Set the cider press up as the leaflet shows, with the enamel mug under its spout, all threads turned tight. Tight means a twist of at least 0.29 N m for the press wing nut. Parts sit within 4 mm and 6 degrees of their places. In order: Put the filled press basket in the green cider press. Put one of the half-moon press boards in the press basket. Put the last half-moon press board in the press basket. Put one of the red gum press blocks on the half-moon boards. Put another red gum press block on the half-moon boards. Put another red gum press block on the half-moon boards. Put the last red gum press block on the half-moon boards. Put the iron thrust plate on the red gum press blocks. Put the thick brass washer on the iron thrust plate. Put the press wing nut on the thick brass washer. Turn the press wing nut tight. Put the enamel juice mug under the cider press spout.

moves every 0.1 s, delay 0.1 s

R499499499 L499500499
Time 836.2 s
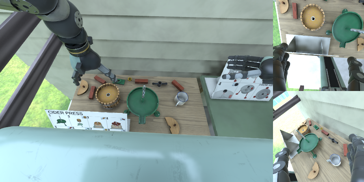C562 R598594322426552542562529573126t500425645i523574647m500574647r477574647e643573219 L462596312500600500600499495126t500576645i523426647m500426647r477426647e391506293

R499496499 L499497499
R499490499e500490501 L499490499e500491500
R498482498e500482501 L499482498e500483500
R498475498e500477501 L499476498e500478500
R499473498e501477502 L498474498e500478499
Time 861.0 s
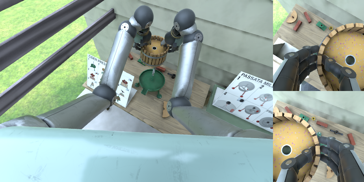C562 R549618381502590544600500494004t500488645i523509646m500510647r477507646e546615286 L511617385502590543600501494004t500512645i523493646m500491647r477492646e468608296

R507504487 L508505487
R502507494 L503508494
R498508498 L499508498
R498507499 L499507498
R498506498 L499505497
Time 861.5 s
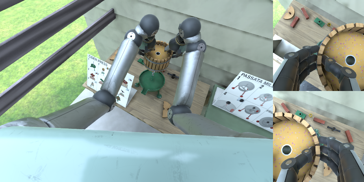C562 R554622376503590543600500494004t500488645i523509646m500510647r477507646e548620280 L516621380502590543600501494004t500512645i523493646m500491647r477492646e467612293

R499504497 L500504497
R499501497 L500501497
hold
hold
Lm500513494r500513494
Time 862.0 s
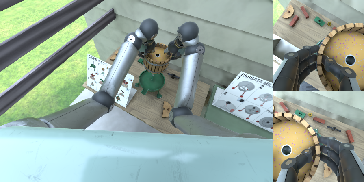C562 R554626376503590543600500494004t500488645i523509646m500510647r477507646e549622278 L516624380502590543600501494004t500512645i523493646m500491647r477492646e465613292

R498498497 L499498498
R498504497 L499505498
R499513498 L500513497
R499523498t500521489m500487494r500491496 L500523497
R499529498 L500529498
R499532498 L499532498
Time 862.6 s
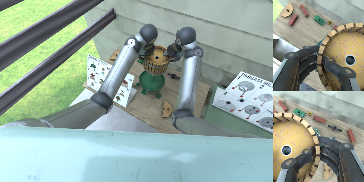C562 R554632376503590543600500494004t500488645i523509646m500510647r477507646e552624276 L516631380502590543600501494004t500512645i523493646m500491647r477492646e463615291

R499533497 L499532497
R499532497 L499531497500500499500
R499531498 L499531497
R500532498 L500532498
R499531498 L499532498
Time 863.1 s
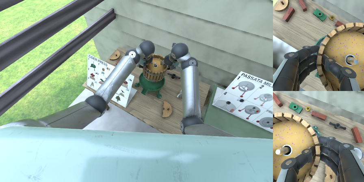C562 R553652376503590543600500494004t500488645i523509646m500510647r477507646e563628269 L516650380502590543600501494004t500512645i523493646m500491647r477492646e456618289

R499531498e523499496 L499530498
R499529497 L499529497
R500522498 L499523497
R499516498 L499516497
R499506498 L499506498
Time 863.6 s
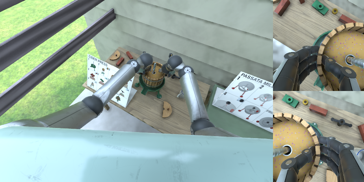C562 R553670376502590543600500495004t500488645i523509646m500510647r477507646e573628265 L516669379502590543600501494004t500512645i523493646m500491647r477492646e452619289

hold
hold
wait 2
L498496498
hold
R499496498501500500500
